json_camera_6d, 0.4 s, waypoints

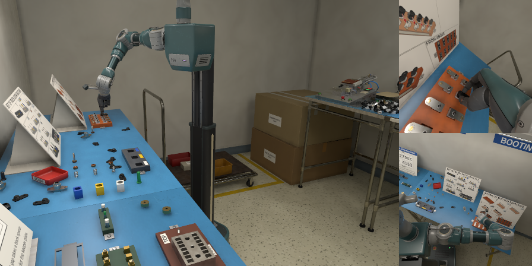R -595 -127 1835, -1 96 29, -40 -27 88, 1, tips 16 36 124, 16 59 125, 7 45 63, -10 43 56, -22 41 51. Base. Camera 1389, 1 -95 -30
{"arm": {"position": [-0.595, -0.127, 1.835], "rotation": [-0.917, 0.104, -0.385, -0.399, -0.271, 0.876], "gripper": 0.001, "thumb": [0.016, 0.036, 0.124], "index": [0.016, 0.059, 0.125], "middle": [0.007, 0.045, 0.063], "ring": [-0.010, 0.043, 0.056], "little": [-0.022, 0.041, 0.051]}, "base": [0.000, 0.000, 0.000]}

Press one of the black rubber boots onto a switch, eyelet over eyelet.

{"arm": {"position": [-0.595, -0.122, 1.837], "rotation": [-0.917, 0.111, -0.383, -0.399, -0.268, 0.877], "gripper": 0.000, "thumb": [0.017, 0.047, 0.121], "index": [0.018, 0.048, 0.122], "middle": [0.007, 0.045, 0.063], "ring": [-0.011, 0.042, 0.056], "little": [-0.021, 0.041, 0.052]}, "base": [0.000, 0.000, 0.000]}
